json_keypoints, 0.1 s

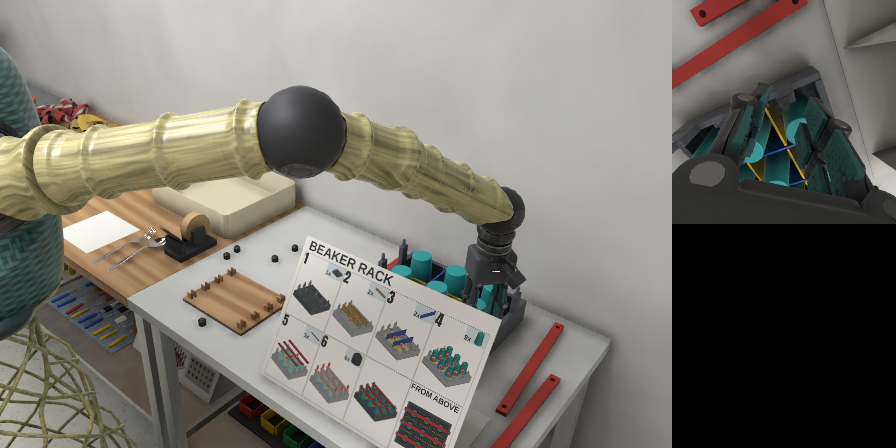R 806 -619 147, 0 1 -100, -89 45 0, 38. Camera -37 -1252 926, 52 69 -50, 81 -59 2
{"arm": {"points": [805.5, -620.6, 267.0, 831.5, -632.5, 146.9, 780.0, -606.3, 147.0]}}

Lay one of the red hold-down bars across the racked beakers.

{"arm": {"points": [811.1, -638.0, 267.2, 834.9, -654.7, 147.3, 788.1, -620.8, 147.2]}}
